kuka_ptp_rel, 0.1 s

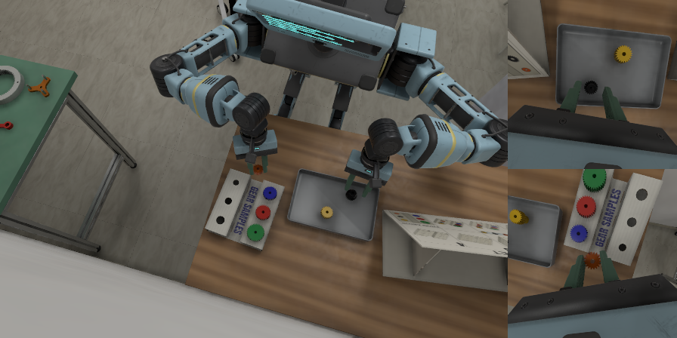R joints 140 29 -76 104 -91 92 47, 553 -70 888, 30 17 -94, 49 -87 0, 28. L joints 143 52 -83 124 -92 93 68, 507 214 853, 34 -2 -94, -7 -100 -1, 40. Torso joints 195. Base. Camera 887 71 1792, -34 -16 -93, -34 94 -3

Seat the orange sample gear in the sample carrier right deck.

R: PTP_REL {A1 0.77, A2 1.78, A3 -1.24, A4 0.51, A5 -0.16, A6 -0.25, A7 2.21}
R: GRIP(0.8)
L: PTP_REL {A1 0.16, A2 0.00, A3 0.10, A4 -0.01, A5 0.15, A6 0.11, A7 0.00}
SET_torso({t1 -1.0})
